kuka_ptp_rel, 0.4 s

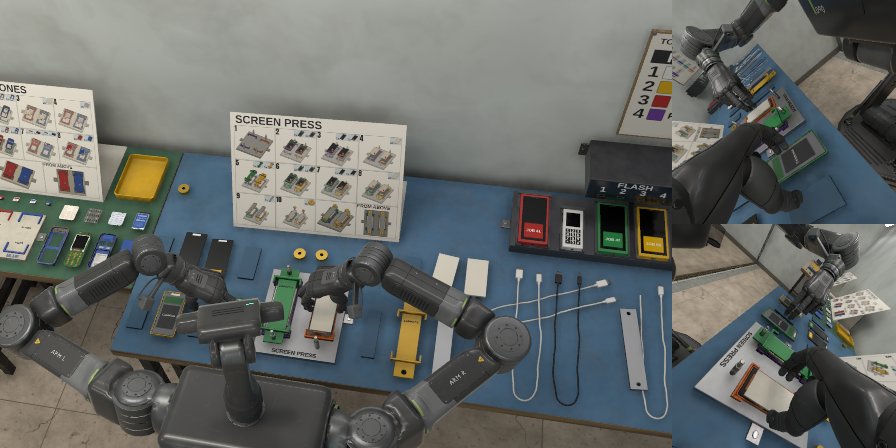R joints 92 46 -75 118 102 -65 -20, 393 -58 69, 2 3 -100, 0 100 3, 51, tips 15 14 125, 24 79 125, 7 79 126, -10 40 64, -22 39 58. L joints 81 72 -64 127 114 -70 -38, 344 194 61, 0 -2 -100, 0 100 -2, 61, tips 15 -9 125, 23 -84 125, 6 -85 126, -10 -40 66, -21 -39 59. Torso joints 200. Base. Camera -438 -334 1635, 55 15 -82, 19 -98 -6

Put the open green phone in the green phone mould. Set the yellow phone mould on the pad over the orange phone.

R: PTP_REL {A1 -2.58, A2 15.06, A3 3.05, A4 0.74, A5 9.74, A6 -3.97, A7 -14.49}
R: GRIP(50.9)
R: SET_ring({ring_x 0.0, ring_y 0.1, ring_z 1.0})
R: SET_little({little_x -0.1, little_y -0.4, little_z 1.3})
L: PTP_REL {A1 0.39, A2 -3.19, A3 -0.42, A4 1.01, A5 -2.52, A6 0.87, A7 4.20}
L: GRIP(60.5)
